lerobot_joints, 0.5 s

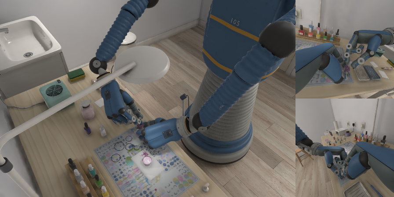R joints 89 2 26 37 31 -58 -55, 776 32 84, -48 43 -76, 67 75 0, 0, tips 27 57 198, 30 91 200, 11 71 102, -18 68 90. L joints 100 11 15 86 -51 38 63, 772 48 26, 5 -77 -64, -100 -7 0, 11, tips 28 -48 197, 29 -97 200, 11 -72 101, -19 -69 90. Torso joints 281. Camera 1138 621 932, -40 -57 -72, -81 59 -1
{"right_j1.pos": 89.3, "right_j2.pos": 2.1, "right_j3.pos": 26.2, "right_j4.pos": 36.7, "right_j5.pos": 31.5, "right_j6.pos": -57.6, "right_j7.pos": -55.2, "right_grip.pos": 0, "right_thumb_x.pos": 26.6, "right_thumb_y.pos": 56.7, "right_thumb_z.pos": 197.6, "right_index_x.pos": 29.8, "right_index_y.pos": 91.3, "right_index_z.pos": 200.1, "right_middle_x.pos": 10.9, "right_middle_y.pos": 71.4, "right_middle_z.pos": 101.6, "right_ring_x.pos": -18.3, "right_ring_y.pos": 68.5, "right_ring_z.pos": 90.1, "left_j1.pos": 99.5, "left_j2.pos": 10.7, "left_j3.pos": 15.4, "left_j4.pos": 86.2, "left_j5.pos": -51.3, "left_j6.pos": 38.3, "left_j7.pos": 62.7, "left_grip.pos": 7, "left_thumb_x.pos": 27.7, "left_thumb_y.pos": -47.7, "left_thumb_z.pos": 197.1, "left_index_x.pos": 29.0, "left_index_y.pos": -97.3, "left_index_z.pos": 199.5, "left_middle_x.pos": 11.4, "left_middle_y.pos": -71.8, "left_middle_z.pos": 101.4, "left_ring_x.pos": -18.6, "left_ring_y.pos": -68.7, "left_ring_z.pos": 90.1, "t1.pos": 281.3}

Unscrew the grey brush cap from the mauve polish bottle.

{"right_j1.pos": 89.3, "right_j2.pos": 2.2, "right_j3.pos": 26.3, "right_j4.pos": 36.6, "right_j5.pos": 31.5, "right_j6.pos": -57.6, "right_j7.pos": -55.2, "right_grip.pos": 0, "right_thumb_x.pos": 27.6, "right_thumb_y.pos": 68.0, "right_thumb_z.pos": 194.7, "right_index_x.pos": 31.6, "right_index_y.pos": 79.7, "right_index_z.pos": 196.4, "right_middle_x.pos": 10.8, "right_middle_y.pos": 71.4, "right_middle_z.pos": 101.4, "right_ring_x.pos": -18.3, "right_ring_y.pos": 68.5, "right_ring_z.pos": 90.1, "left_j1.pos": 99.5, "left_j2.pos": 10.7, "left_j3.pos": 15.4, "left_j4.pos": 86.2, "left_j5.pos": -51.3, "left_j6.pos": 38.3, "left_j7.pos": 62.7, "left_grip.pos": 0, "left_thumb_x.pos": 29.2, "left_thumb_y.pos": -59.9, "left_thumb_z.pos": 194.1, "left_index_x.pos": 30.8, "left_index_y.pos": -85.3, "left_index_z.pos": 196.0, "left_middle_x.pos": 11.3, "left_middle_y.pos": -71.4, "left_middle_z.pos": 102.1, "left_ring_x.pos": -18.5, "left_ring_y.pos": -68.7, "left_ring_z.pos": 90.0, "t1.pos": 281.3}
